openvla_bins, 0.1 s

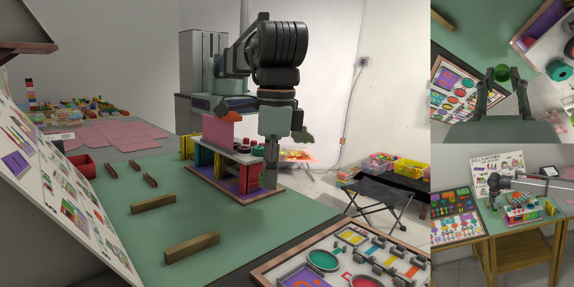R 99 61 479, -1 96 28, 18 -27 94, 32. Camera 269, 1 -96 -28

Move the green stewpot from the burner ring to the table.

128 134 130 128 128 128 79
